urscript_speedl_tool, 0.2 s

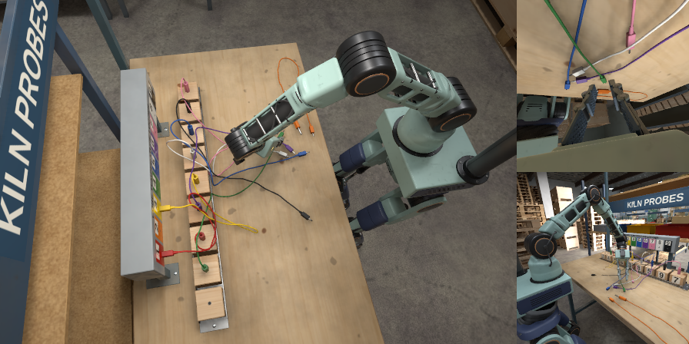R 90 941 555, 37 76 53, -82 0 58, 30. Base. Camera 1008, 4 91 41, 100 -4 0

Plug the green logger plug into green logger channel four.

speedl(in_tool([-0.003, 0.000, 0.010, -0.02, 0.00, -0.02]), a=5)
rq_move(200)
set_base([0.000, 0.000, 0.00])
